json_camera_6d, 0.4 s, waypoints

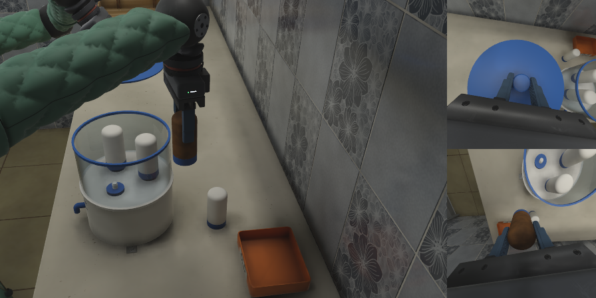R -74 -40 807, -4 81 59, -34 -56 76, 47. L -262 -247 1118, 56 66 50, 3 59 -81, 33. Base. Camera 769, 3 -81 -58
{"right": {"position": [-0.074, -0.040, 0.807], "rotation": [-0.941, 0.168, -0.293, -0.336, -0.562, 0.756], "gripper": 0.047}, "left": {"position": [-0.262, -0.247, 1.118], "rotation": [0.828, -0.467, -0.309, 0.030, 0.588, -0.808], "gripper": 0.033}, "base": [0.000, 0.000, 0.000]}

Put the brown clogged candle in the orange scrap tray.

{"right": {"position": [0.034, 0.079, 0.850], "rotation": [-0.986, 0.069, -0.152, -0.164, -0.579, 0.799], "gripper": 0.037}, "left": {"position": [-0.262, -0.247, 1.118], "rotation": [0.828, -0.468, -0.309, 0.030, 0.587, -0.809], "gripper": 0.000}, "base": [0.000, 0.000, 0.001]}
